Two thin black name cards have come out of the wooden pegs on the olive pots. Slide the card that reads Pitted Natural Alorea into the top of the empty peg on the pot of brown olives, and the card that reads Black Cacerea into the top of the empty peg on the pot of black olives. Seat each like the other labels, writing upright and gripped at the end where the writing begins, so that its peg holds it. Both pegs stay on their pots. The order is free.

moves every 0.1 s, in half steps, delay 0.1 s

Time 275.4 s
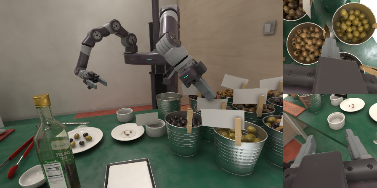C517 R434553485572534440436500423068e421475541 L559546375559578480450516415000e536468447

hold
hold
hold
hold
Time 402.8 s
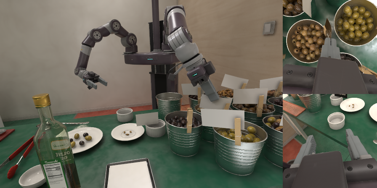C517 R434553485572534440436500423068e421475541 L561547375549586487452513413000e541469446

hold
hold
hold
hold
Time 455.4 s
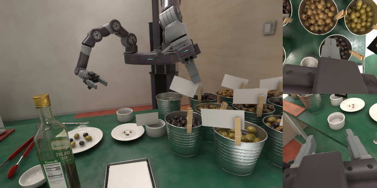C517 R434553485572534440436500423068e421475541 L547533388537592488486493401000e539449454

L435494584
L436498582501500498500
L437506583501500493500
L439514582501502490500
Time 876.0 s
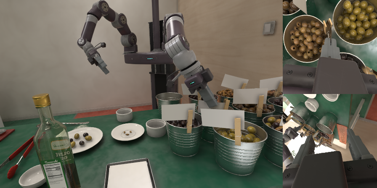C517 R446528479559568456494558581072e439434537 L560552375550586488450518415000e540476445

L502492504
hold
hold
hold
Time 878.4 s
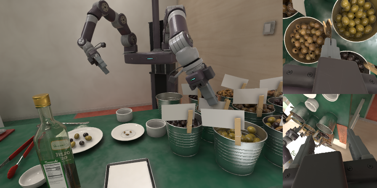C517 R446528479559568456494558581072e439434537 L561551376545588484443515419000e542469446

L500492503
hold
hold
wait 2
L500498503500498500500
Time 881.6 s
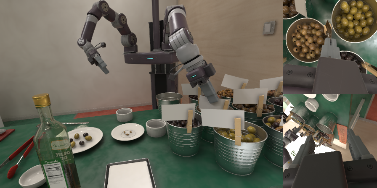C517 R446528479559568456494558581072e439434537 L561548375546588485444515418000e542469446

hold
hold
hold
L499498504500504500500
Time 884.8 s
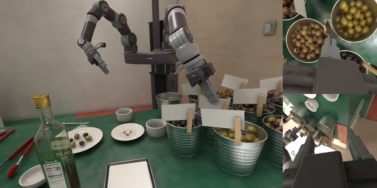C517 R446528479559568456494558581072e439434537 L561548375546588484443515419000e541468446

L500496503
hold
hold
hold
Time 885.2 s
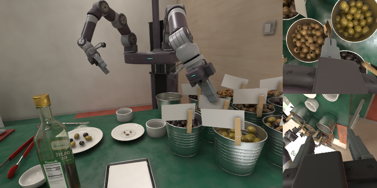C517 R446528479559568456494558581072e439434537 L561548375545588484443515419000e541468446

L500498503500498500500
L500498503500494500500
hold
hold
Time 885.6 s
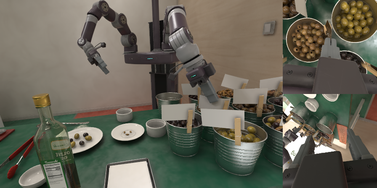C517 R446528479559568456494558581072e439434537 L561548375546588485445515418000e541469446

hold
hold
hold
L499496502
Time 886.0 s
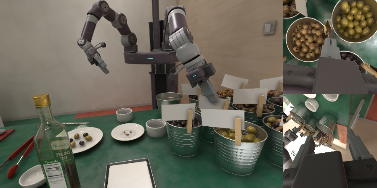C517 R446528479559568456494558581072e439434537 L561548375546588486446515417000e541470446

L499496502498496499500
L499498502498494499500
hold
hold
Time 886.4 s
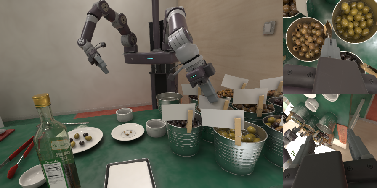C517 R446528479559568456494558581072e439434537 L560548374547587486447515416000e541471446

hold
hold
hold
L499494504500504500500
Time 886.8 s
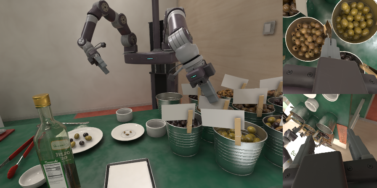C517 R446528479559568456494558581072e439434537 L560548374547587486448515416000e541471446

L500494506503506500500
hold
L500496503500502500500
hold
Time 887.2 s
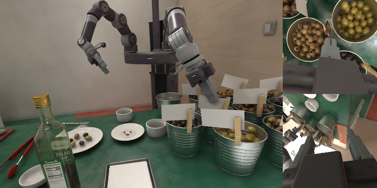C517 R446528479559568456494558581072e439434537 L560548375546588486446516418000e541470446

hold
hold
L500494503
hold
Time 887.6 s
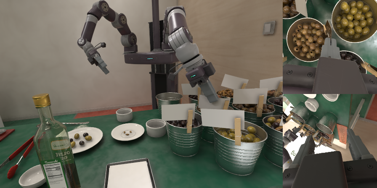C517 R446528479559568456494558581072e439434537 L560548375546587486445516418000e541470446

hold
L500496503
hold
hold
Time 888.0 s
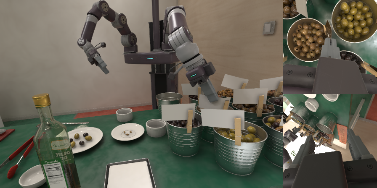C517 R446528479559568456494558581072e439434537 L561547375546588486445516418000e541470446

hold
L500496503
hold
hold
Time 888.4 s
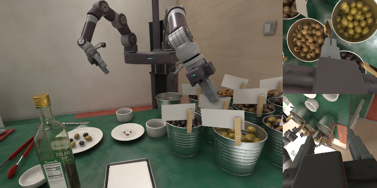C517 R446528479559568456494558581072e439434537 L561547374546588486445516418000e541470446

L500496503
hold
hold
hold
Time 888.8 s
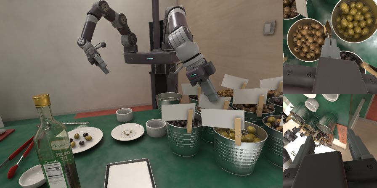C517 R446528479559568456494558581072e439434537 L561547374546588486445516418000e541470446

L499496504
L499494504
hold
L500496503
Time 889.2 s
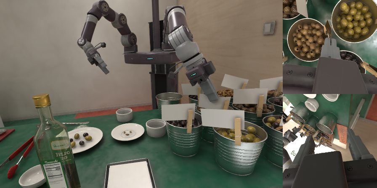C517 R446528479559568456494558581072e439434537 L560547374546587486445516418000e541469446

hold
hold
hold
L500494503
L500492503
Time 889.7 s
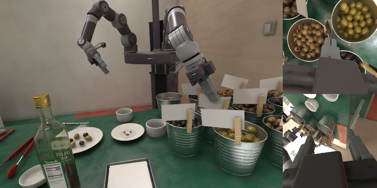C517 R446528479559568456494558581072e439434537 L561547374546588486445516418000e541469446

L500492503
hold
hold
hold
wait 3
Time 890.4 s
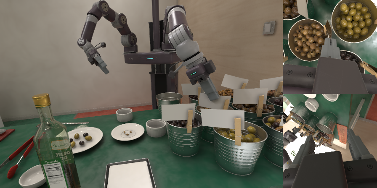C517 R446528479559568456494558581072e439434537 L561546374546588486445516418000e541469446

hold
hold
hold
hold
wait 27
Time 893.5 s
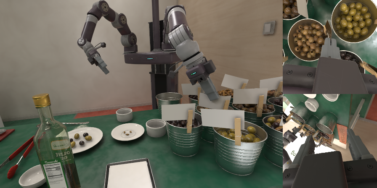C517 R446528479559568456494558581072e439434537 L561546374546588486445516418000e541469446

hold
hold
hold
hold
hold
hold
hold
hold
hold
hold
hold
hold
hold
hold
hold
hold
hold
hold
hold
hold
hold
hold
hold
hold
hold
hold
hold
hold
hold
hold
hold
hold
hold
hold
hold
hold
hold
hold
hold
hold
hold
hold
hold
L499496504
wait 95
L500498503
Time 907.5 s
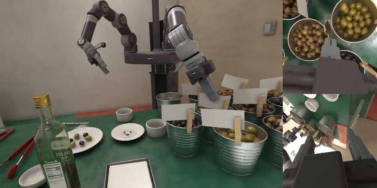C517 R446528479559568456494558581072e439434537 L560546374546587486445516418000e541469446

hold
hold
hold
hold
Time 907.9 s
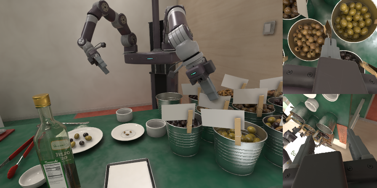C517 R446528479559568456494558581072e439434537 L560546374546588486445516418000e541469446

hold
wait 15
L499498502
hold
hold
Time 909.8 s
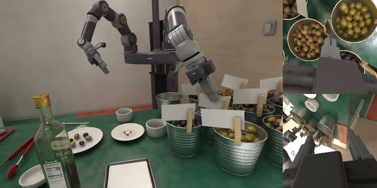C517 R446528479559568456494558581072e439434537 L560546374546588486445516418000e541469446

hold
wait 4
L502496504
hold
hold
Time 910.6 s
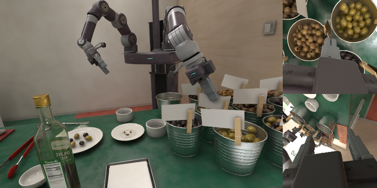C517 R446528479559568456494558581072e439434537 L560546374546587486445516418000e541469446

hold
hold
hold
hold
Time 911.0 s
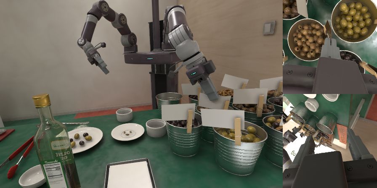C517 R446528479559568456494558581072e439434537 L560546374546588486445516418000e541469446

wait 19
L499496504500500500530
hold
hold
L500498503
